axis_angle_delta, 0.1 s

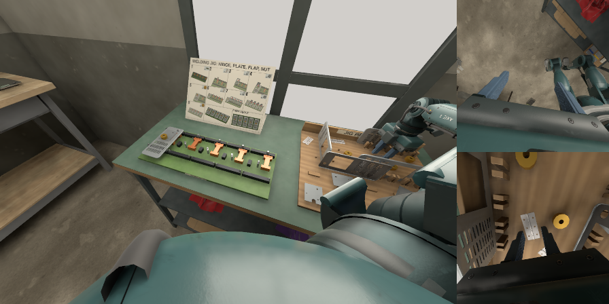R 222 -769 30, 0 -1 -100, -92 40 -1, 34. L 309 331 210, 0 0 -100, -35 -94 0, 94. Base. Head -25 46. Camera 102 -35 480, 63 -30 -72, -43 -90 0

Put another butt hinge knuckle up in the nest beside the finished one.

right position: 0.0 0.0 -0.7
left position: 0.0 0.0 0.0
base: 0.0 0.0 0.0
